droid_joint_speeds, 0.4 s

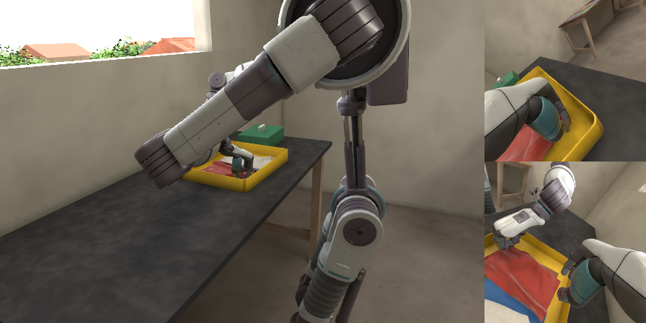R joints 39 71 -44 97 107 -64 -67, 547 -426 152, 0 0 -100, 24 97 0, 29, tips 21 34 153, 30 83 154, 6 83 154. L joints 60 7 -92 91 80 -56 -44, 359 -294 22, -2 -1 -100, 53 85 -2, 0, tips 23 -50 148, 26 -66 149, 9 -54 87. Torso joints 570. Base. Camera -16 906 565, 28 -90 -35, -96 -29 -3

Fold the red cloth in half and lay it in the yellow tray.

[0.00, 0.00, 0.00, -0.01, 0.00, 0.00, 0.00, 0.76, 0.000, 0.000, 0.000, 0.000, 0.000, 0.000, 0.000, 0.000, 0.000, -0.01, 0.01, 0.00, -0.01, 0.01, 0.00, -0.03, 1.00, -0.001, 0.000, 0.002, -0.001, 0.001, 0.003, 0.000, 0.000, -0.012, 0.000, 0.000, 0.000, 0.000]
